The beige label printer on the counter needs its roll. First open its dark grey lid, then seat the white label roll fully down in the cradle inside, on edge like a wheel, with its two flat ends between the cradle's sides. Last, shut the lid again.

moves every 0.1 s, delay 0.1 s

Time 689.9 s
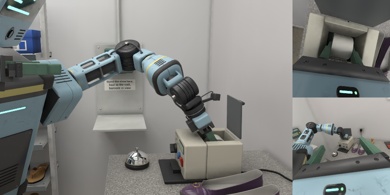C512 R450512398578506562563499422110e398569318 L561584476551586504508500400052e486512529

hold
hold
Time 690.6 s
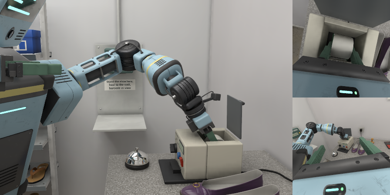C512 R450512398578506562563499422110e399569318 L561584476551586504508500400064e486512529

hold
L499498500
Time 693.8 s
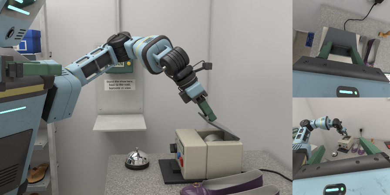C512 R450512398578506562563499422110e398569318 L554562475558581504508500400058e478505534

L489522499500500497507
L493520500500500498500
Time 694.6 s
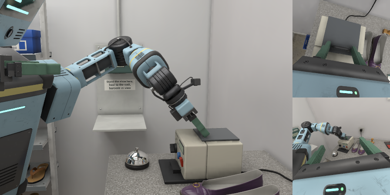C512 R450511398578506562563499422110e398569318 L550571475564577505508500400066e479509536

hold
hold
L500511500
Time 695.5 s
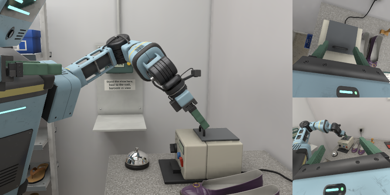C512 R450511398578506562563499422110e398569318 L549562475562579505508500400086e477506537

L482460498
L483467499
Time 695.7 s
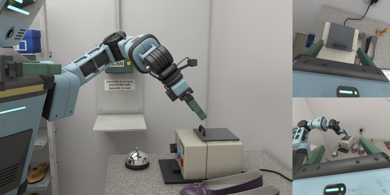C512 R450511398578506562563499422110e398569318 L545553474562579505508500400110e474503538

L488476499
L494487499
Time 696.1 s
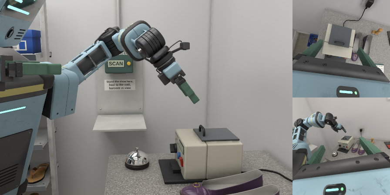C512 R450512398578506562563499422110e398569318 L539542474561579504508500400110e470499539

hold
L500500500
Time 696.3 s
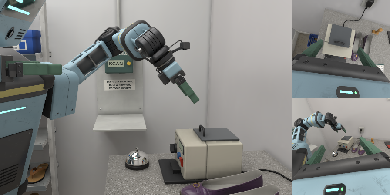C512 R450512398578506562563499422110e398569318 L540542474561579505508500400110e470499539

hold
hold
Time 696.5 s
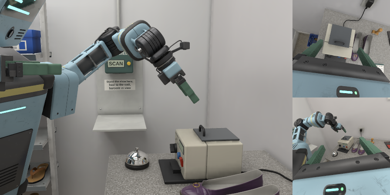C512 R450512398578506562563499422110e398569318 L540542474561579505508500400110e470499539

hold
hold
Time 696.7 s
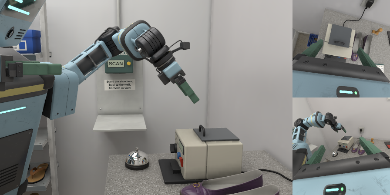C512 R450512398578506562563499422110e398569318 L540542474561579505508500400110e470499539

hold
hold
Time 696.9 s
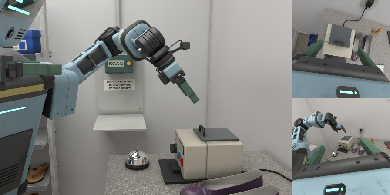C512 R450512398578506562563499422110e398569318 L540542474561579505508500400110e470499539

done
